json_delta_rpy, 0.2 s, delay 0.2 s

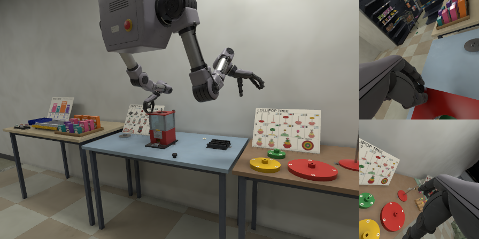R 480 -354 434, 5 -39 -92, 70 -64 30, 96, tips 15 -12 123, 26 105 124, 5 106 125, -16 106 122, -40 102 103. L 463 431 270, 0 0 -100, 80 -60 0, 17, tips 16 -29 125, 22 -61 126, 5 -62 125, -11 -40 66, -27 -37 59. Base. Camera -695 -764 524, 77 60 -20, 61 -79 -4

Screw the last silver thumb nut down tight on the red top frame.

{"left": {"position": {"x": 0.7, "y": -0.6, "z": -0.4}, "rotation": {"roll": 0.1, "pitch": -0.2, "yaw": -23.2}, "grip": 0.00, "thumb": {"thumb_x": -0.2, "thumb_y": 0.9, "thumb_z": 0.8}, "index": {"index_x": 0.0, "index_y": 1.1, "index_z": -0.5}, "middle": {"middle_x": 0.0, "middle_y": 1.0, "middle_z": -0.6}, "ring": {"ring_x": -0.1, "ring_y": -0.1, "ring_z": -2.6}, "little": {"little_x": 0.0, "little_y": 0.0, "little_z": -1.3}}}
